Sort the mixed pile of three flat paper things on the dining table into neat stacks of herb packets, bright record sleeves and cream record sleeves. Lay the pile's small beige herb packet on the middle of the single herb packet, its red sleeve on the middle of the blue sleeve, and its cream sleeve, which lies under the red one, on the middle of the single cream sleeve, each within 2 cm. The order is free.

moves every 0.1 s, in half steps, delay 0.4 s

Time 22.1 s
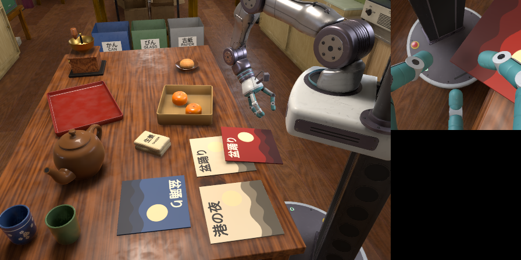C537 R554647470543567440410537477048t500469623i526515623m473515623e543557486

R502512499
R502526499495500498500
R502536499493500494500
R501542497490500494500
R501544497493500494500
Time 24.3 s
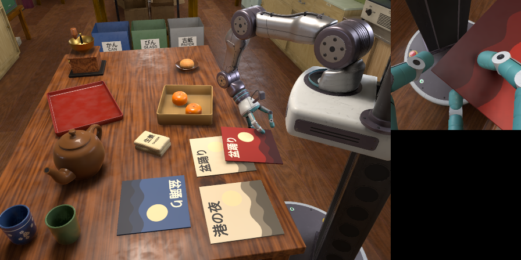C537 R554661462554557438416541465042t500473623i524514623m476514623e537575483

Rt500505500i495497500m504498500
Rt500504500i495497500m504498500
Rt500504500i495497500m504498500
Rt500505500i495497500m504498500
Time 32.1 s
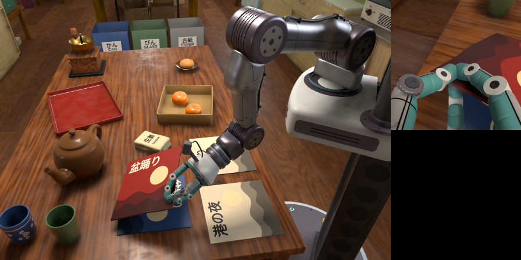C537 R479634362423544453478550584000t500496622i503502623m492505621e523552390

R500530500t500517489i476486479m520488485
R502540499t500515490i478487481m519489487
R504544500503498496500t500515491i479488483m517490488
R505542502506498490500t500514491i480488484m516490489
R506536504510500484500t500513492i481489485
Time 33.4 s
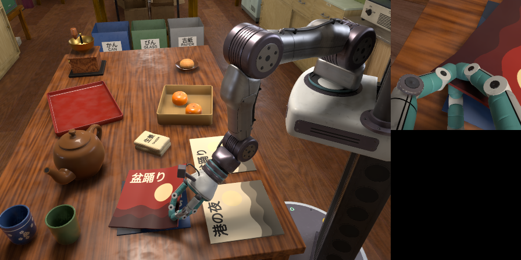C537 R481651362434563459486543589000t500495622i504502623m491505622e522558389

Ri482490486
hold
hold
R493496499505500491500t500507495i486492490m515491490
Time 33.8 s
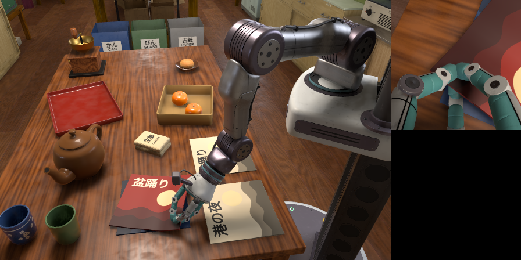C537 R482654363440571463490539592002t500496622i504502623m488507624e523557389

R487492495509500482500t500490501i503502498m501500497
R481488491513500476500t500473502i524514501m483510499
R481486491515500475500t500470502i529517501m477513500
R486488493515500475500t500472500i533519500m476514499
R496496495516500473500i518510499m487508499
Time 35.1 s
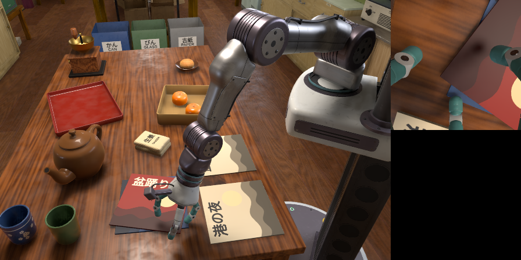C537 R481653360470593481498520598069t500459623i536521623m464521623e525551388

R515450499500498500500
R513456500
R510472502500498500500
hold
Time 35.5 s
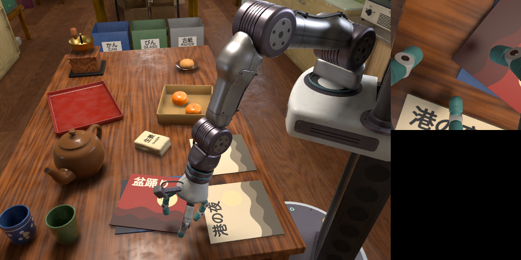C537 R486648359470593480496520598069t500459623i536521623m464521623e527544388

R501498502
hold
R499500503t500494500i505503500m495503500
R497500508503494501500t500482500i515509500m485509500
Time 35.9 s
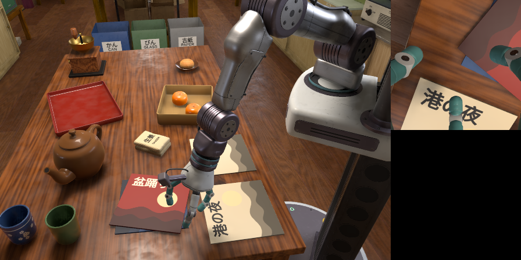C537 R489641359470593479495520598069t500459623i536521623m464521623e530539389

R496498515506486504500t500474500i523513500m477513500
R490498527510476506500t500480500m481511500
R487498537513466509500
R483498548518452514500t500495500
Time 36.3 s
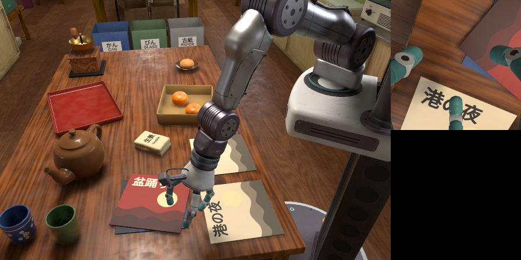C537 R488641359470593479494520598074t500457623i538522623m462522623e530539389

R480498556523442516500t500498500
R480500560526438517500
R481500562527438516500
R482502566527438516500
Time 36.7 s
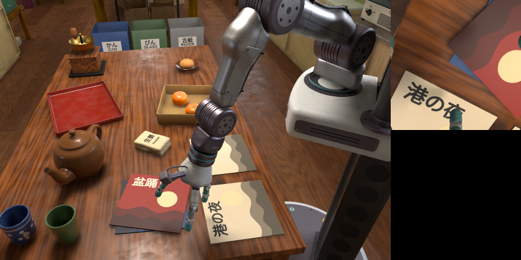C537 R486641364469593481474511596119t500433624i559534623m441534623e528538393

R484500565529438515500
R487502566528436513500
R487502566530436512500
R489504567530438512500
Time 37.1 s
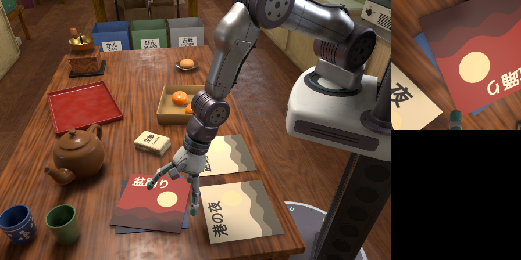C537 R482641376466593484436490576119t500432623i559534623m440534623e525537399

R491504566530438512500
R493504565532438512500
R496506566531438510500
R498506565533438509500
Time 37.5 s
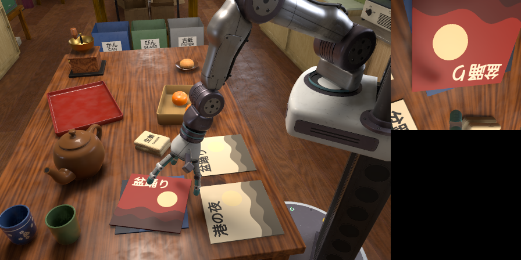C537 R479642388464592487412471537119t500432623i559534623m440534623e522537406

R499508564533438509500
R502508565535438508500
R504508565534438506500
R506510564534438506500
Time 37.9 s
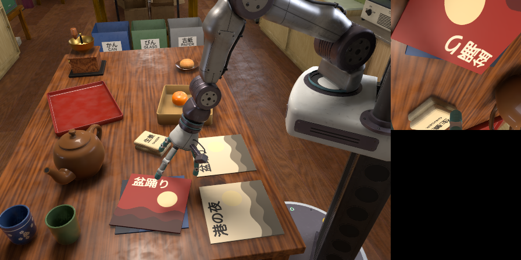C537 R478643401461592491409461489119t500432623i559534623m440534623e520537413

R506510564534438506500
R507512561533442504500
R509514557532446503500
R507518548527454501500
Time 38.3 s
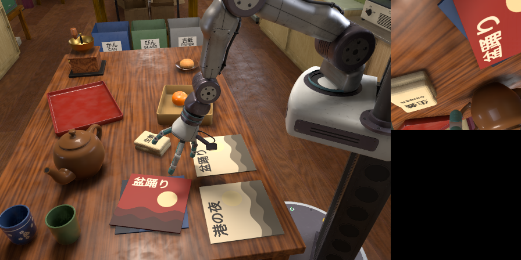C537 R478645413460591495426464443119t500432623i559534623m440534623e519539420

R507520539520466500500
R505522524512480501500
R505522515507490501500
R502518508503494501500
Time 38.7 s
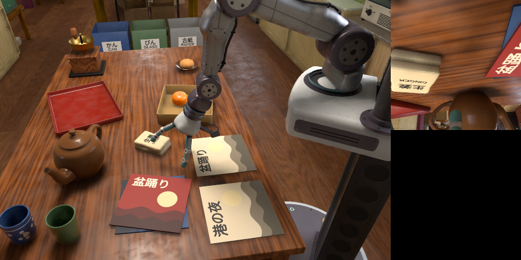C537 R479648424458591499457479412119t500432623i559534623m440534623e517541426

R503514505
R502508504500500500500
R504504503
hold
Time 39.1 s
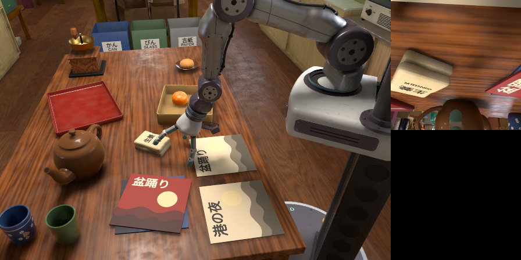C537 R479652428458591501469486406119t500432623i559534623m440534623e515545428

hold
R501500502
hold
hold
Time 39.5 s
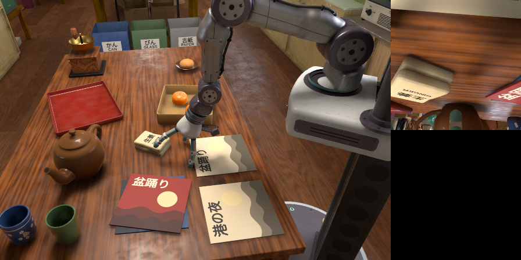C537 R479654428458591501470487406119t500432623i559534623m440534623e515546428

R508498507500502500500
R513498514500504500500
R523498525500506500500
R531498534500510500500
R538498539500512500500
R539500541500512500500
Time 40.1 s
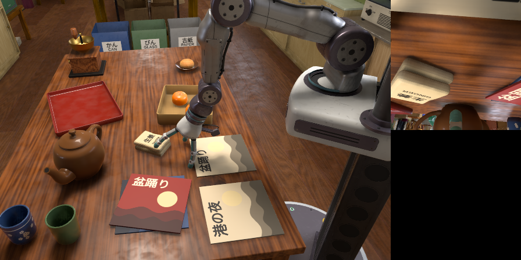C537 R480654429458591501469487406119t500432623i559534623m440534623e515546429

R539500541500512500500
R539500541500512500500
R542498542500514500500
R542498542500514500500
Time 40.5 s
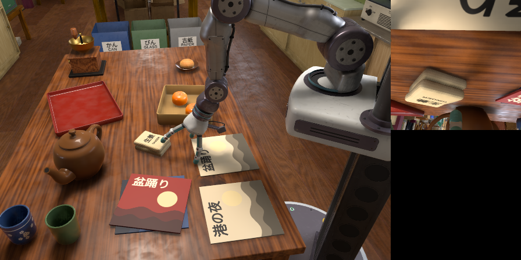C537 R487654436458591504462487409119t500432623i559534623m440534623e516545434

R542498542500514500500
R539500541500514500500
R541500540500516500500
R541498540500516500500
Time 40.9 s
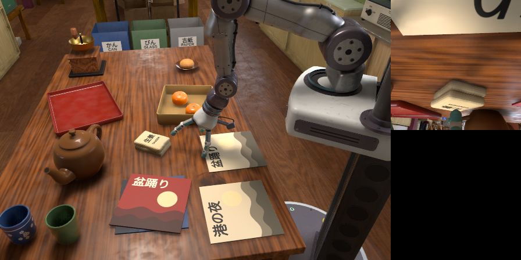C537 R494654443459591508454487412119t500432623i559534623m440534623e517545441

R540498539500516500500
R538500538500514500500
R532500529500512500500
R523500520500508500500
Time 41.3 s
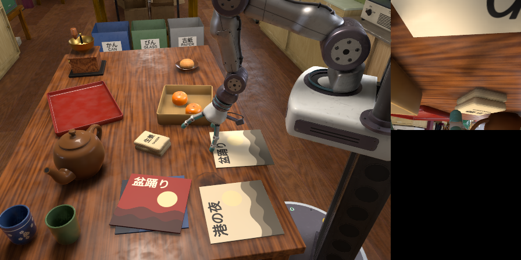C537 R502654451460591512445486417119t500432623i559534623m440534623e518546448

hold
hold
R502498504
hold
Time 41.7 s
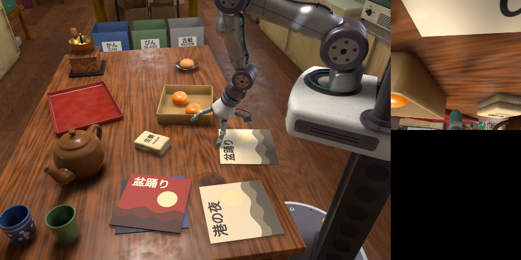C537 R508654457461591516438486423119t500432623i559534623m440534623e520547454

hold
hold
R503500501
R504500500
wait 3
R501494502499500498500t500511500i489494500m511494500
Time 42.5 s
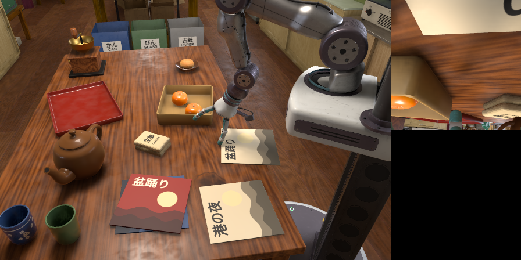C537 R509654458461591516437487423119t500432623i559534623m440534623e520547454

R503488501498500496500t500512500
R511480506497504495500i490494500m510494500
R523476511494510492500t500507499i491495499m509495499
R541472521491518486500t500506500i490494500m510494500
R557472528490524483500t500505500i490494500m510494500
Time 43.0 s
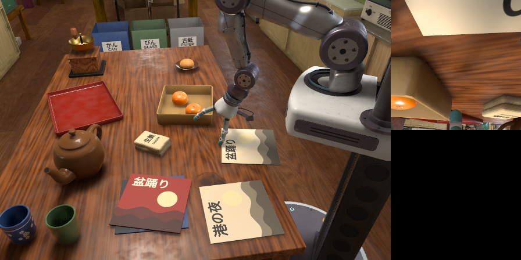C537 R509654458462591516437487424112t500437624i554531624m446531624e521545454

R572476535485530478500t500506500i489494500m511494500
R579482536481536474500t500507500i490494500m510494500
R576488530477536469500t500508500i490494500m510494500
R572492526473532466500t500508500i496498500m504497500
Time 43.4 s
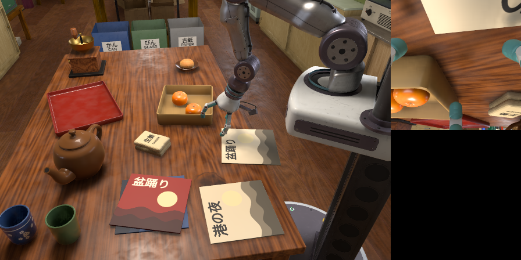C537 R515649460470594515430489430087t500447623i542524623m458524623e526537457

R562494519472528464500t500509500i496498500m504497500
R555498514470526463500t500509500i497498500m504498500
R548500508467524463500t500502499i496498499m504498499
R544502504465522463500t500512497i482490494m517490494
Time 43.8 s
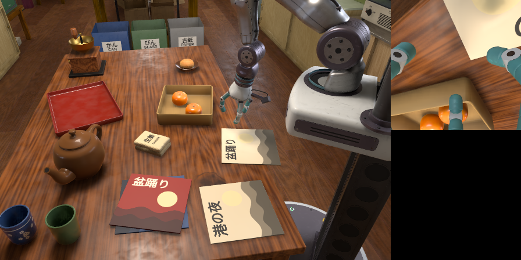C537 R530645466492599506414496450064t500455624i531518623m469518623e536531465

R540502501465520463500t500504499i496498499m504497499
R538504500463520464500t500515497i485491495m515491495
R534506497463518464500t500500502i508504503m492504503
R533506495464516466500
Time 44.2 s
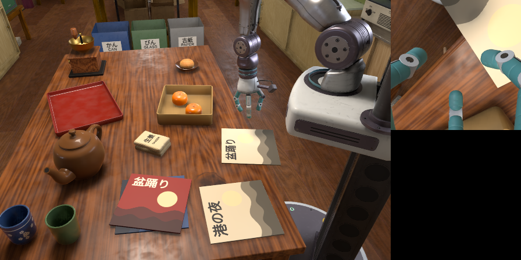C537 R542645469517597484407510466053t500463623i527516623m473516623e540534473

R529504495468514471500t500495502
R523502498474512477500
R516502497482508484500
R512502497489506490500
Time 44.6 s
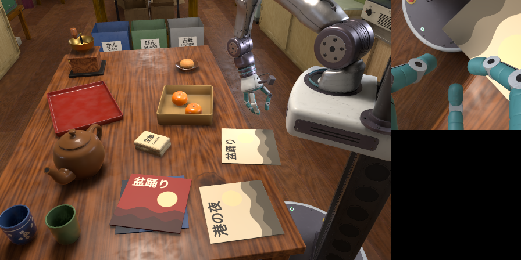C537 R550645468536583457407526474034t500473622i519511621m481511621e542545481

R507502497493502494500
R502500499
R500500500500500500500
hold
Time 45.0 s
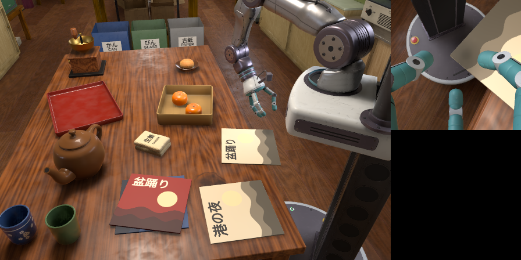C537 R555646467543569441410536476048t500469623i526515623m473515623e543554485

hold
R502504499
R502512499497500499500
R500526500494500496500
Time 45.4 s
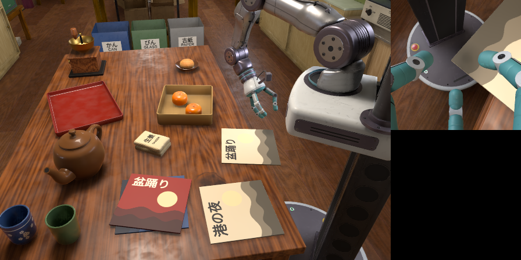C537 R555646467544567440410537476048t500469623i526515623m473515623e543555485

R500536500493500494500
R499542498493500494500
R501544497490498494500
R500540496491498495500
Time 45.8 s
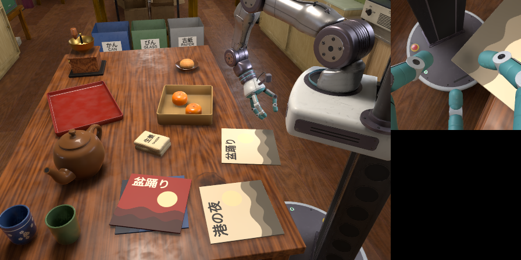C537 R555648467545565439411538475048t500469623i526515623m473515623e542558486

R500532491494496496500
R499520483496494497500
R498508477499492498500
R499502474500490500500
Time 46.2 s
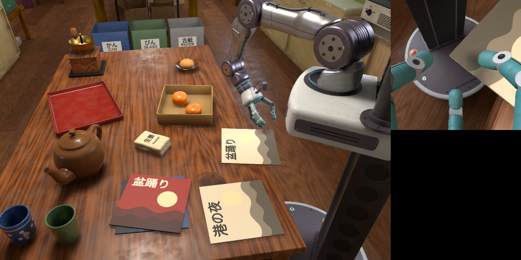C537 R555657467548559435413540472048t500469623i526515623m473515623e541571486

R500500476501490502500
R500500482501492502500
R501498488500494500500
R502498495
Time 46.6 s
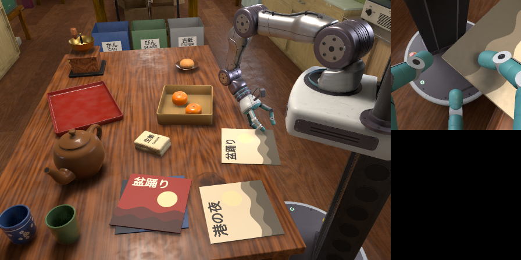C537 R554660463553557437415541466048t500469623i526515623m473515623e538574484

hold
hold
hold
Rt500506500i495497500m505497500
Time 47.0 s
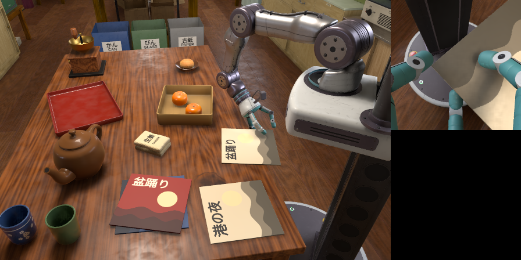C537 R554660460555557439417541462048t500469623i526515623m473515623e535573482

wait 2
Rt500506500i495497500m505497500
Rt500506500i495497500m505497500
Rt500506500m505497500
Rt500506500i495497500m505497500
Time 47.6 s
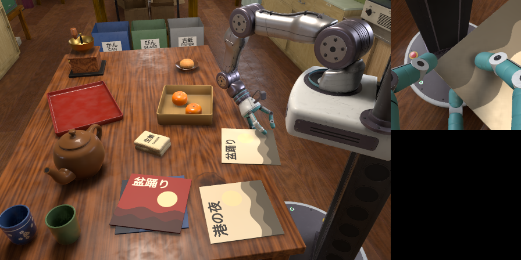C537 R554660460555557439417541462038t500475623i522513623m477513623e535573482

Rt500506500i495497500m505497500
Rt500506500i495497500m505497500
Rt500506500i495497500m505497500
Rt500506500i495497500m505497500
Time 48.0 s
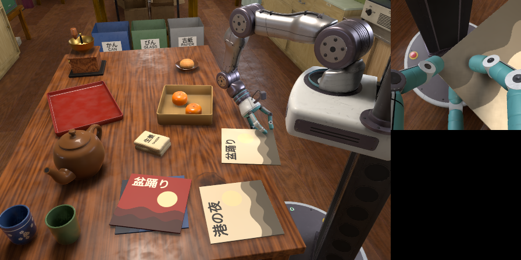C537 R554660460555557439417541463026t500482623i517510623m483510623e535573482

Rt500506500i495497500m505497500
Rt500506500i495497500m506497500
Rt500506499i495497499m501499499
Rt500505499i494497499
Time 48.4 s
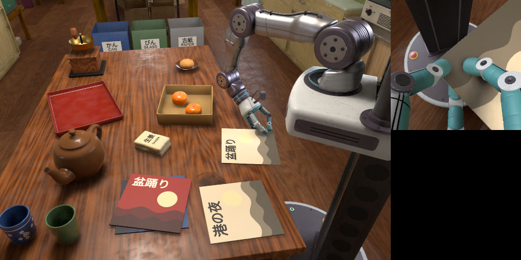C537 R554660460555557439417541463013t500489624i512507624m488507624e535573482

Ri494496499
Rt500501499i497498499m504498498
Rt500511493i486492489m518490489
Rt500521485i474485476m530483477
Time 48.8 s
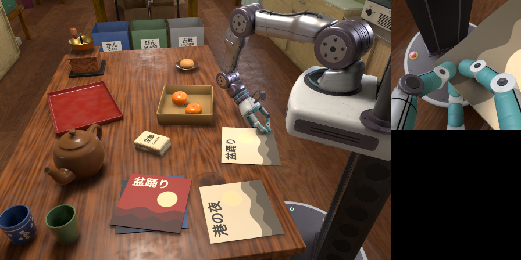C537 R554660460555557439417541462005t500495623i508504624m488507625e535573482

Rt500527478i468482465m535480466
hold
Rm532481468
hold
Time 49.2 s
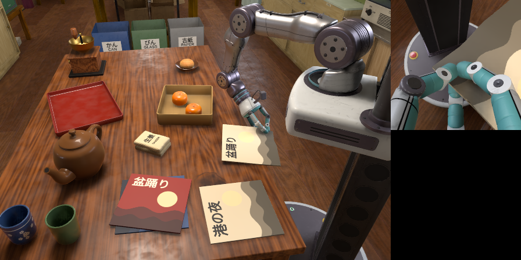C537 R554660460555557439417541462000t500497622i506503623m491505623e535573482

R502496499
R502490499499500498500t500524480
R502480499496500497500
R502470499496500495500
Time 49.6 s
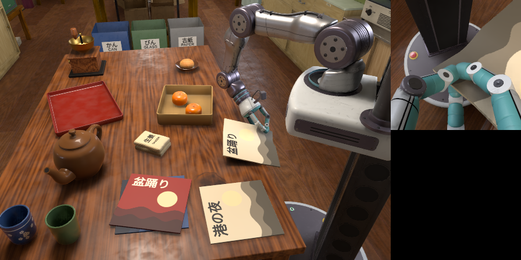C537 R554660460555557439417541462000t500498621i505503622m492505622e535573482

R503462496493500494500
R506458495492500493500
R506454495492500493500i470483467
R508448494493500494500
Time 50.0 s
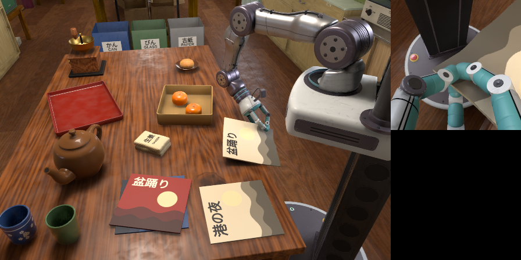C537 R554656460556555438417541462000t500498621i505503622m492505622e535570482

R506446495494500496500
R505448496496500495500
R504460498
R502474499
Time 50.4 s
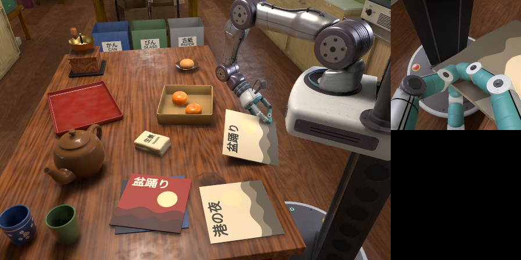C537 R555646458559549436419543459000t500498622i505503622m492505622e536564482

R503486501
hold
hold
hold
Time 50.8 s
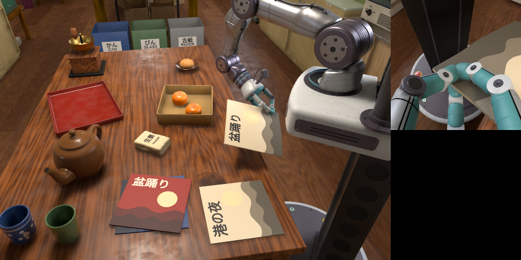C537 R556638458560547435420544459000t500498622i505503622m492505622e536558481

hold
R490498498500494500500
R478496495501486502500
R460494486503476501500
R444490475504468503500
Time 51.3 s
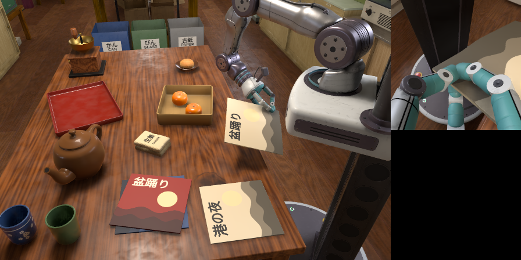C537 R556637458560547435420544459000t500498622i505503622m492505622e536557481

R426488464505458502500
R411486451505452502500
R406486436504448505500
R409486424504446505500
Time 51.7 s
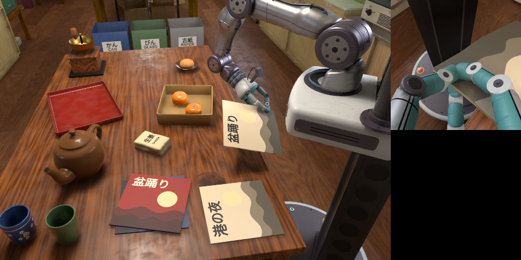C537 R546636454571549448429544445000t500498622i505503622m492505622e528557472

R418488410503448505500
R428490403503450505500
R440492400503454505500
R450494404503460505500
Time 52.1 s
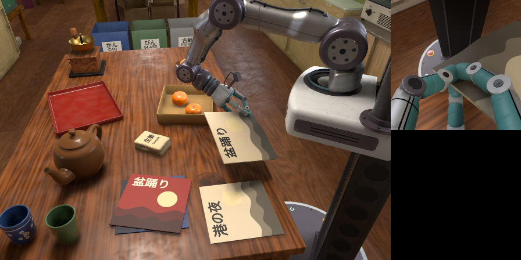C537 R530633443582551476450546427000t500498622i505503622m492505622e515558448

R463496418500468504500
R476498434499474503500
R485498454499482503500
R492498473499490503500
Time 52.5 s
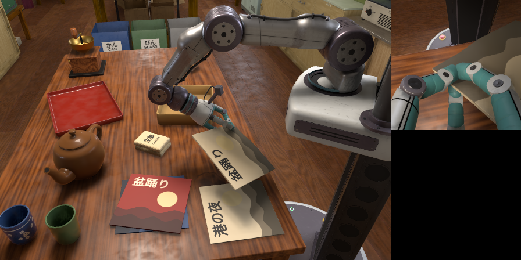C537 R516632422584554505475547415000t500498622i505503622m492505622e511562423

R498498490
hold
R502500504500500500500
hold
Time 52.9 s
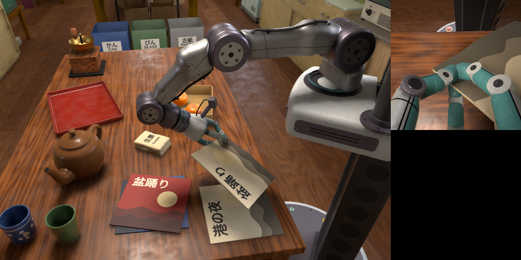C537 R512631410581556518487546412000t500498622i505503622m492505622e512567412

hold
hold
hold
R502498504
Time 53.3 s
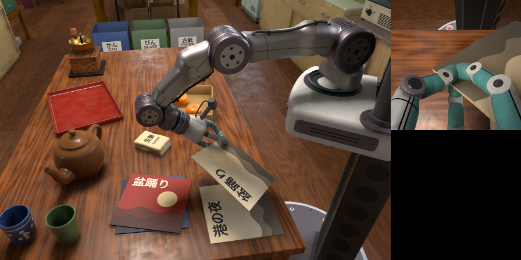C537 R512631410581556518488546412000t500498622i505503622m492505622e512567411

hold
R502498504
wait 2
R502506504t500521484i473485474m528484475
R501514502t500519487i476486478m525485479
R501528502t500517488i478487481m523487482
R500540500t500515490i480488483m521488484
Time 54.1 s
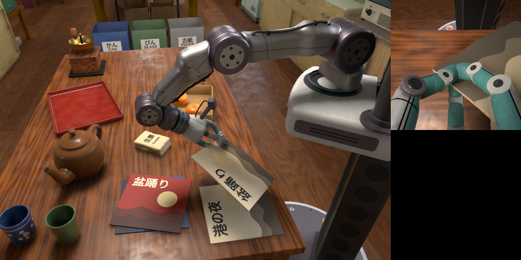C537 R512631411581556518487546412000t500498622i505503622m492505622e512567412

R498544501499500503500i481489485m520488486
R497542499498500505500t500514491i482490486m519489487
R496536500497500508500i483490487m518489488
R491532500497500512500t500513492
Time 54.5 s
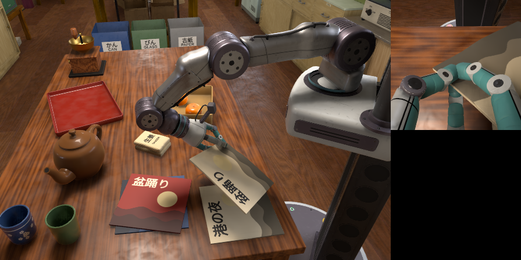C537 R512637410581556518487546412000t500497622i505503622m492505623e512573412

R489528501497500512500i483490487m518490488
R491526500497500512500t500512492
R493526499497500512500i484491488
R494526501498500514500m517490489
